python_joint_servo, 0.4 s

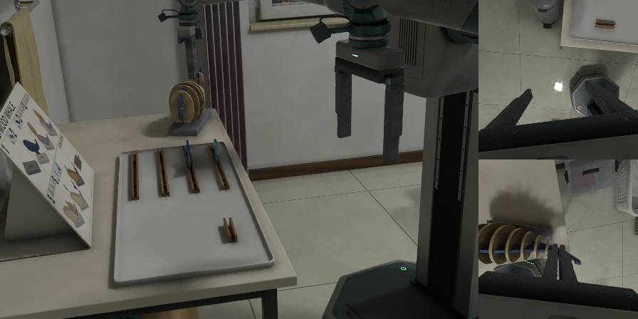R joints 84 93 -86 92 -90 88 -149, 415 -712 872, 0 0 -100, -54 -84 0, 5. L joints 102 69 -87 122 102 -100 54, 470 377 986, 0 0 -100, 0 -100 0, 128. Torso joints 623. Base. Camera 1045 1214 1353, -35 -86 -36, -92 39 -5
right.servo_j([1.470, 1.632, -1.495, 1.603, -1.567, 1.542, -2.595])
right.gripper.move(0.005)
left.servo_j([1.786, 1.203, -1.513, 2.132, 1.776, -1.747, 0.950])
left.gripper.move(0.128)
torso.move(0.623)
base.move(0.000, 0.000, 0.000)

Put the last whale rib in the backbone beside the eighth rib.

right.servo_j([1.423, 1.628, -1.533, 1.600, -1.567, 1.455, -2.594])
right.gripper.move(0.000)
